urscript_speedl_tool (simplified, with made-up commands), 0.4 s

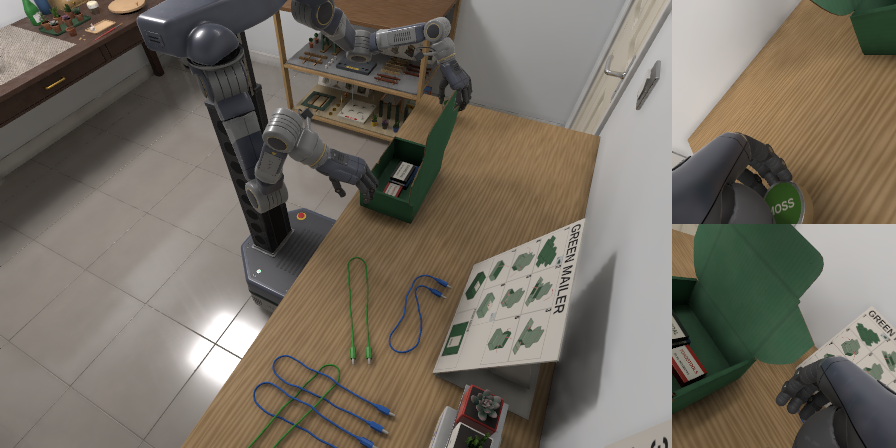R 12 679 656, 14 99 -1, 99 -14 -7, 42, tips 15 18 124, 21 75 125, 4 75 125, -12 76 122, -27 77 110. L 345 793 1153, 0 100 0, -59 0 81, 47, tips 16 -14 125, 21 -74 125, 4 -78 125, -12 -71 122, -28 -72 109. Base. Camera 848, -4 77 63, 100 5 0

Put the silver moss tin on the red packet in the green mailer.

right: speedl(in_tool([0.000, 0.000, 0.000, 0.00, 0.00, 0.00]), a=5)
right: rq_move(144)
right: set_thumb([0.000, 0.000, 0.000])
right: set_index([0.000, 0.000, 0.000])
right: set_middle([0.000, 0.000, 0.000])
right: set_ring([0.000, 0.000, 0.000])
right: set_little([0.000, 0.000, 0.000])
left: speedl(in_tool([0.123, -0.018, -0.147, 0.00, 0.00, -0.23]), a=5)
left: rq_move(171)
left: set_thumb([0.000, 0.000, 0.000])
left: set_index([0.000, 0.000, 0.000])
left: set_middle([0.000, 0.000, 0.000])
left: set_ring([0.000, 0.000, 0.000])
left: set_little([0.000, 0.000, 0.000])
set_base([0.000, 0.000, 0.000])
